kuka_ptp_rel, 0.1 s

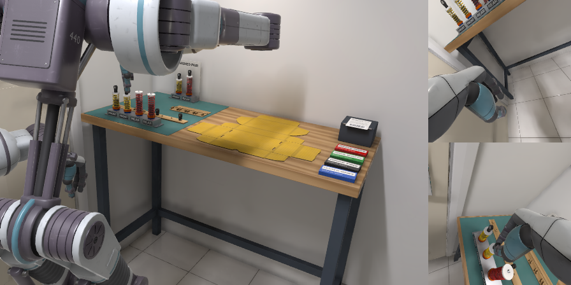R joints 109 27 -95 119 49 -72 71, 612 114 979, -1 0 -100, 89 46 -1, 0, tips 22 46 153, 24 69 155, 9 55 79. L joints -22 25 -17 140 -16 -58 36, 274 169 689, 0 0 -100, -100 0 0, 20, tips 22 -38 153, 30 -78 154, 6 -78 154. Torso joints 473. Base. Camera -753 -479 1333, 92 16 -36, 19 -98 6

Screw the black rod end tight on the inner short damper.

R: PTP_REL {A1 -0.98, A2 -2.71, A3 0.92, A4 -0.85, A5 -0.25, A6 -8.66, A7 10.09}
R: GRIP(0.5)
R: SET_thumb({thumb_x -0.1, thumb_y -1.0, thumb_z 0.0})
R: SET_index({index_x -0.3, index_y 1.0, index_z 0.2})
L: GRIP(20.2)
